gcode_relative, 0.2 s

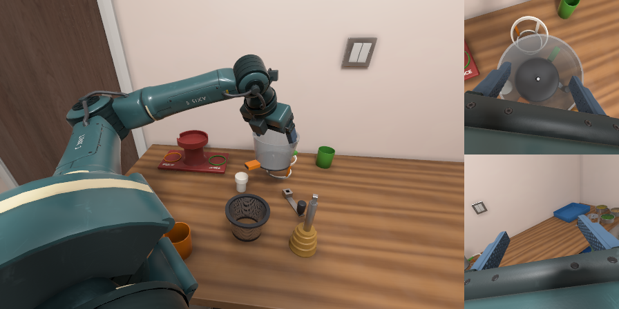R 368 -262 478, 97 24 -7, 25 -97 1, 110. L 493 401 207, 56 10 -82, 18 -98 0, 93. Base. Head 52 31. Camera 85 71 465, 53 67 -52, 78 -62 0

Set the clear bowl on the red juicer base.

T2 G91 G1 X-23.6 Y36.9 Z0.4 A-0.2 B-0.1 C-8.2 S98.0
